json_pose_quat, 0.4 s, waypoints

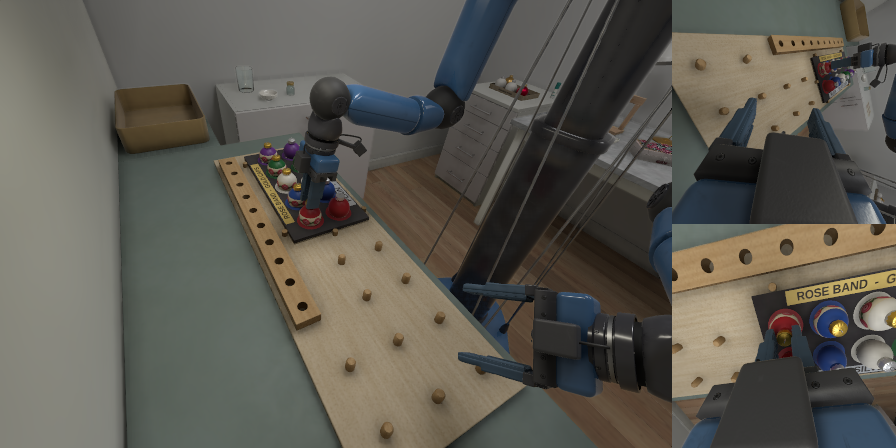R 487 -304 90, 17 -4 -98, -24 -97 0, 23. L 546 110 166, 12 -81 -58, -64 -51 57, 75. Base. Camera 836 130 511, -53 -53 -66, -74 67 7
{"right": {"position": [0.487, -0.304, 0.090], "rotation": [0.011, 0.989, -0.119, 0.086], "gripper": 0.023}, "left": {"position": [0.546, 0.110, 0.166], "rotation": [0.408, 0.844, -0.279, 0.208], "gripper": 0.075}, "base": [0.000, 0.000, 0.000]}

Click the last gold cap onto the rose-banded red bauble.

{"right": {"position": [0.487, -0.304, 0.088], "gripper": 0.000}, "left": {"position": [0.545, 0.110, 0.167]}}
